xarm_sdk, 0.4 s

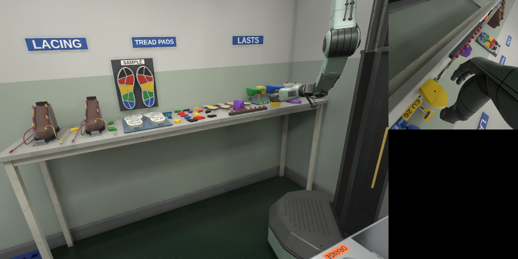R 277 -281 898, 40 -91 -9, 90 41 -15, 79, tips 19 7 149, 30 105 150, 8 105 150, -14 49 79. Base. Camera 292 1084 1111, 38 -87 -31, -92 -38 -7
arm.set_servo_cartesian([276.7, -281.3, 898.0, -122.2, 79.9, 171.9])
arm.set_gripper_position(583)
arm.move_thumb(19.0, 6.7, 148.8)
arm.move_index(30.4, 105.0, 149.6)
arm.move_middle(8.1, 104.8, 149.8)
arm.move_ring(-13.6, 48.6, 79.4)
base.move(0.0, 0.0, 0.0)

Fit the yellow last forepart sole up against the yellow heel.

arm.set_servo_cartesian([276.4, -279.1, 878.8, -204.9, 74.6, 80.6])
arm.set_gripper_position(581)
arm.move_thumb(19.1, 7.1, 148.3)
arm.move_index(30.5, 104.8, 149.6)
arm.move_middle(8.6, 105.4, 149.5)
arm.move_ring(-13.6, 48.6, 79.5)
